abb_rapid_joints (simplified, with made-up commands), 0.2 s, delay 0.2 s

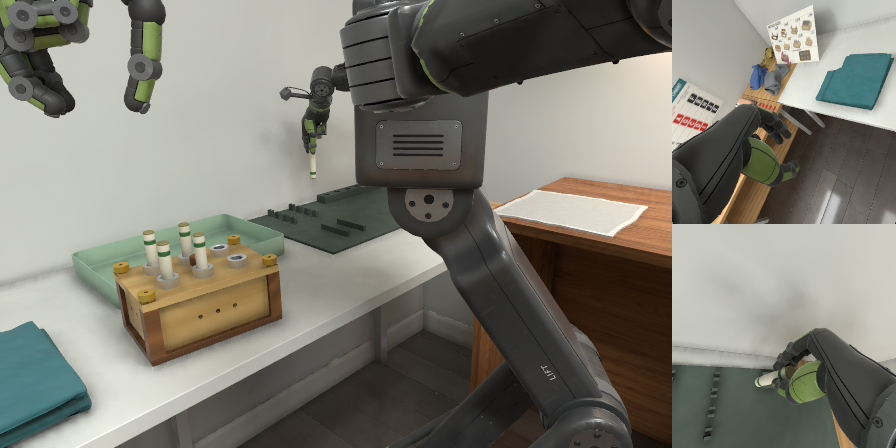R joints 94 96 -103 96 53 -65 70, 379 -644 949, 0 -1 -100, 50 -86 1, 10, tips 15 33 124, 24 56 125, 6 60 125, -10 43 56, -22 42 51. L joints 80 134 -45 128 107 -79 22, 203 478 1178, 1 1 -100, -94 -34 -1, 34, tips 15 -22 125, 24 -71 125, 6 -71 125, -10 -40 66, -21 -39 59. Torso joints 436. Base. Camera -26 768 1192, 22 -92 -31, -97 -22 -3
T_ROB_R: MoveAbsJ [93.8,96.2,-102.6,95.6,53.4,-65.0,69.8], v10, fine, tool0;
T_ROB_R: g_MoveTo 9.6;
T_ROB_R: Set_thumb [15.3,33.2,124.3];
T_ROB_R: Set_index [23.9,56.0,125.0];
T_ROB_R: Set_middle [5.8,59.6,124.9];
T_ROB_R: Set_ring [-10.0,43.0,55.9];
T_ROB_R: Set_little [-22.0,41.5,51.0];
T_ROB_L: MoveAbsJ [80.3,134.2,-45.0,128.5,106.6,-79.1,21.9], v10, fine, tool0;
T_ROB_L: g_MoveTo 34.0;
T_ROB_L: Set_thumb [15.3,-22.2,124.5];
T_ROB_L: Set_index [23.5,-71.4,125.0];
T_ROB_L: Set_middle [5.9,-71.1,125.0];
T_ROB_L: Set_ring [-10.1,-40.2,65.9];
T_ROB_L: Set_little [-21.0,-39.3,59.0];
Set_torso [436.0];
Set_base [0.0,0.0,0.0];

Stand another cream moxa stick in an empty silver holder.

T_ROB_R: MoveAbsJ [92.1,92.9,-99.6,109.9,50.7,-74.0,79.8], v300, fine, tool0;
T_ROB_R: g_MoveTo 0.0;
T_ROB_R: Set_thumb [16.1,43.7,121.4];
T_ROB_R: Set_index [22.8,51.3,123.3];
T_ROB_R: Set_middle [5.5,53.8,122.3];
T_ROB_R: Set_ring [-10.1,43.2,55.8];
T_ROB_R: Set_little [-21.3,40.7,51.7];
T_ROB_L: g_MoveTo 33.6;
T_ROB_L: Set_thumb [15.9,-22.7,124.8];
T_ROB_L: Set_index [23.5,-71.6,125.0];
T_ROB_L: Set_middle [5.7,-71.4,124.6];
T_ROB_L: Set_ring [-10.2,-40.4,65.6];
T_ROB_L: Set_little [-21.3,-39.3,58.7];
Set_base [-0.1,0.0,0.0];
